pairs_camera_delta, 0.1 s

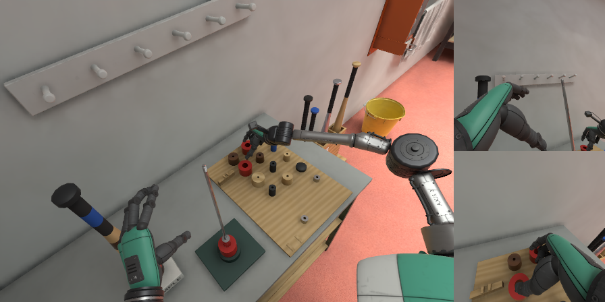R 78 -13 963, -45 63 64, -5 -73 68, 52, tips 15 1 124, 15 93 126, 6 44 74, -10 40 66, -21 39 60. L -114 125 480, 26 -38 89, 54 82 20, 96, tips 15 12 123, 21 -106 124, 4 -106 125, -13 -107 122, -28 -104 102. Base. Camera 839, -11 -66 -75

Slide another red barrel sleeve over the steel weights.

R: position x=+7 y=-18 z=+52 rotation rx=+0.8 ry=+1.9 rz=+1.9 grip=-1 thumb thumb_x=+0 thumb_y=+0 thumb_z=+0 index index_x=+0 index_y=+0 index_z=+0 middle middle_x=+0 middle_y=+0 middle_z=-1 ring ring_x=+0 ring_y=+0 ring_z=+0 little little_x=-1 little_y=+0 little_z=+0 | L: position x=+0 y=+0 z=+0 rotation rx=+0.0 ry=+0.0 rz=+0.0 index index_x=+0 index_y=+0 index_z=+0 middle middle_x=+0 middle_y=+0 middle_z=+0 | base forward=+0 left=+0 turn_left=+0.0
